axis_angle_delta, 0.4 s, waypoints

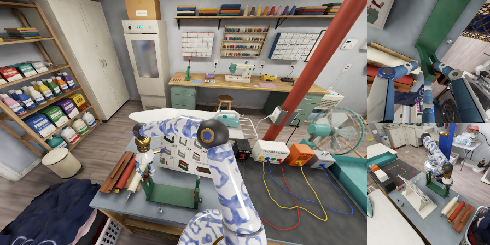R 334 403 1009, -25 -1 -97, -97 -3 25, 35, tips 0 -34 147, 20 10 152, -19 8 152. Base. Camera 25 163 1625, 77 11 -63, 14 -99 0

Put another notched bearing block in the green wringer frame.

position: 0.2 0.0 -4.8; rotation: -0.02 1.00 -0.01 22.3; gripper: 2.0; thumb: 0.0 0.0 0.0; index: -0.9 -0.1 -0.2; middle: 0.9 -0.1 -0.2
